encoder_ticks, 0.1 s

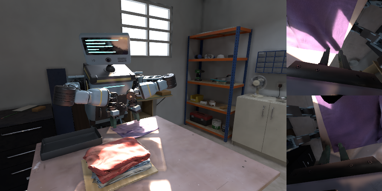R joints 119 22 -105 138 82 -78 20, 272 -66 898, 0 1 -100, 99 11 0, 27. L joints 122 24 -110 142 88 -85 33, 253 135 897, -2 23 -97, -99 -10 0, 27. Torso joints 424. Base. Camera 1205 -397 1330, -83 52 -22, 53 85 -2
3401,2297,852,3617,2984,1163,2276,27,3436,2316,796,3665,3050,1076,2425,27,424,0,0,2048

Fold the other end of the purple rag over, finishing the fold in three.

3400,2300,848,3618,2981,1165,2257,27,3430,2295,795,3660,3058,1070,2456,27,424,0,0,2048
